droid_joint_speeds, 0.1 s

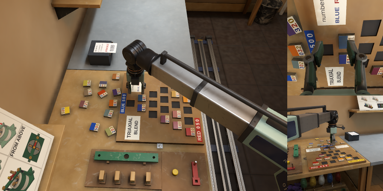R joints 39 90 155 155 0 -90 51, 647 -487 65, 0 0 -100, -100 0 0, 46. Torso joints 648. Base. Camera 594 131 842, 2 -60 -80, -100 -3 0

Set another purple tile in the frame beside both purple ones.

[-0.07, 0.00, 0.115, 0.116, 0.00, 0.00, 0.07, 0.52, 0.000, 0.000, 0.000, 0.00]
